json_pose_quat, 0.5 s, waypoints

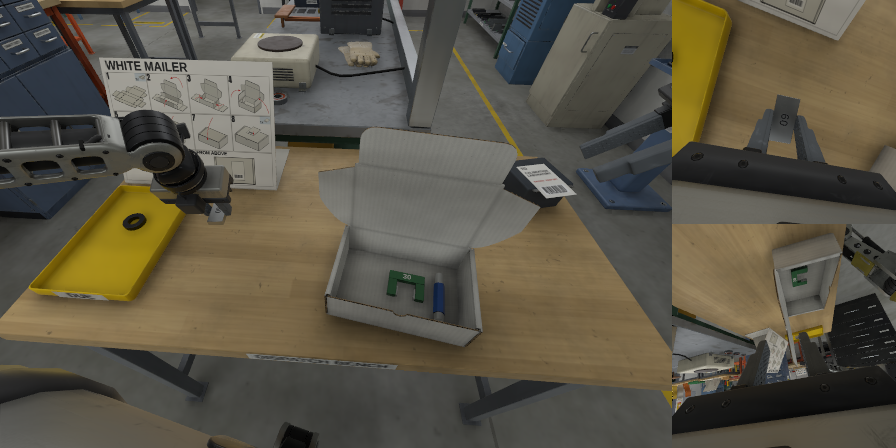R 487 -224 1090, -2 71 -71, -100 -3 0, 41. L 423 352 906, 33 10 -94, 29 -96 0, 29. Base. Head 16 49. Camera 115 21 1299, 64 18 -75, 27 -96 0
{"right": {"position": [0.487, -0.224, 1.090], "rotation": [0.266, -0.663, 0.643, 0.275], "gripper": 0.041}, "left": {"position": [0.423, 0.352, 0.906], "rotation": [0.027, -0.974, -0.147, -0.172], "gripper": 0.029}, "base": [0.000, 0.000, 0.000], "head": [0.271, 0.850]}

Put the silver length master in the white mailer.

{"left": {"position": [0.395, 0.150, 0.922], "rotation": [0.014, -0.983, -0.063, -0.173], "gripper": 0.000}}
